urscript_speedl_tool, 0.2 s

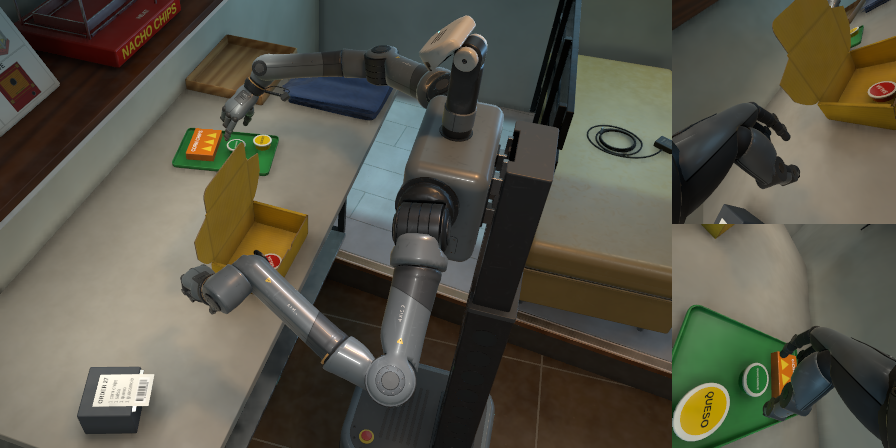R -277 1236 1666, -27 94 22, -64 -1 -77, 48, tips 17 2 124, 27 89 125, 6 44 75, -13 40 67. L -260 1167 945, -12 98 14, 61 18 -77, 24, tips 17 -18 124, 26 -74 125, 6 -44 75, -13 -41 67. Base. Camera 2205, 2 70 71, 100 -2 0

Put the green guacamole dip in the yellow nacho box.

speedl(in_tool([-0.006, -0.006, 0.019, 0.00, 0.00, 0.00]), a=5) # right
rq_move(129) # right
set_thumb([0.000, 0.000, 0.000]) # right
set_index([0.000, 0.000, 0.000]) # right
set_middle([0.000, 0.000, 0.000]) # right
set_ring([0.000, 0.000, 0.000]) # right
speedl(in_tool([0.000, 0.000, 0.000, 0.00, 0.00, 0.00]), a=5) # left
rq_move(191) # left
set_thumb([0.000, 0.000, 0.000]) # left
set_index([0.000, 0.000, 0.000]) # left
set_middle([0.000, 0.000, 0.000]) # left
set_ring([0.000, 0.000, 0.000]) # left
set_base([0.000, 0.000, 0.00])
